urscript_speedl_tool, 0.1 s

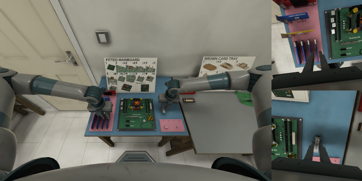R 217 687 358, 0 100 0, 100 0 -7, 21. L -200 642 271, 0 100 0, 100 0 1, 22. Base. Head 0 52. Camera 720, 0 79 61, 100 0 0

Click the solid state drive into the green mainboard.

speedl(in_tool([-0.144, -0.091, -0.080, 0.01, 0.02, 1.48]), a=5) # right
rq_move(255) # right
speedl(in_tool([0.000, 0.000, 0.000, 0.00, 0.00, 0.00]), a=5) # left
rq_move(212) # left
set_base([0.000, 0.000, 0.00])
set_head([0.00, 0.00])
